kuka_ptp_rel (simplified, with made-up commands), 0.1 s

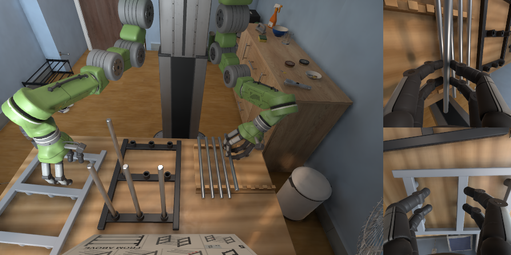R joints 15 39 50 16 48 -132 38, 641 -351 96, 0 0 -100, 100 -9 0, 61, tips 18 -39 147, 18 39 147, -18 39 147, -18 -39 147. L joints 16 -10 79 41 89 -140 136, 531 186 69, 10 -53 -84, -9 -84 53, 6, tips 18 10 146, 18 -12 146, -18 -12 146, -18 10 145. Torso joints 661. Base. Camera 1008 -4 666, -71 6 -70, 2 100 6

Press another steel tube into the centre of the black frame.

R: PTP_REL {A1 -0.02, A2 0.12, A3 -0.16, A4 -0.02, A5 -0.05, A6 0.07, A7 -0.03}
R: GRIP(61.7)
L: PTP_REL {A1 -0.94, A2 -1.93, A3 -0.89, A4 4.52, A5 -0.33, A6 4.37, A7 -4.47}
L: GRIP(0.0)
